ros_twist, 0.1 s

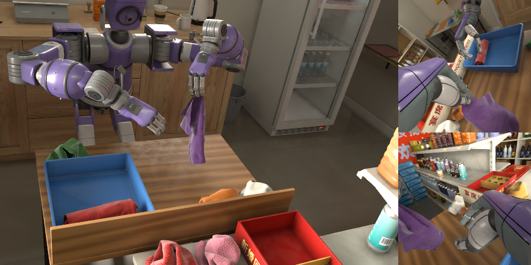R 575 11 253, -35 60 -72, 86 51 1, 27, tips 15 26 124, 21 68 125, 4 68 125, -13 68 121. L 495 173 312, 7 6 -100, -71 70 -1, 0, tips 14 -45 125, 22 -52 126, 3 -50 127, -13 -47 122. Base. Camera 1634 -404 927, -75 41 -52, 39 91 16

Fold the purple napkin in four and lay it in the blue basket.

right_twist: {linear: {x: -0.039, y: 0.001, z: 0.001}, angular: {x: 0.38, y: 0.17, z: -0.27}}
right_gripper: {position: 0.027}
right_thumb: {thumb_x: 0.000, thumb_y: 0.000, thumb_z: 0.000}
right_index: {index_x: 0.000, index_y: 0.000, index_z: 0.000}
right_middle: {middle_x: 0.000, middle_y: 0.000, middle_z: 0.000}
right_ring: {ring_x: 0.000, ring_y: 0.000, ring_z: 0.000}
left_twist: {linear: {x: 0.012, y: -0.011, z: 0.058}, angular: {x: -0.06, y: 0.03, z: 0.56}}
left_gripper: {position: 0.000}
left_thumb: {thumb_x: 0.000, thumb_y: 0.000, thumb_z: 0.000}
left_index: {index_x: 0.000, index_y: 0.000, index_z: 0.000}
left_middle: {middle_x: 0.000, middle_y: 0.000, middle_z: 0.000}
left_ring: {ring_x: 0.000, ring_y: 0.000, ring_z: 0.000}
cmd_vel: {linear: {x: 0.000, y: 0.000}, angular: {z: 0.00}}
